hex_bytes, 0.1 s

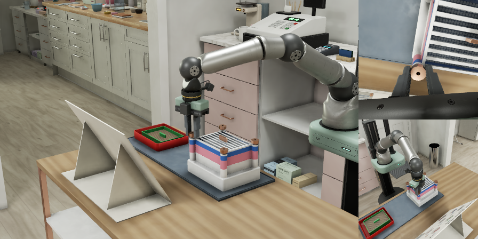R 31 618 1641, 1 100 0, 76 -1 -65, 24. Base. Camera 771, -1 33 94, 100 2 0

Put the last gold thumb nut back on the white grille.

800800800800800800FFC800800800
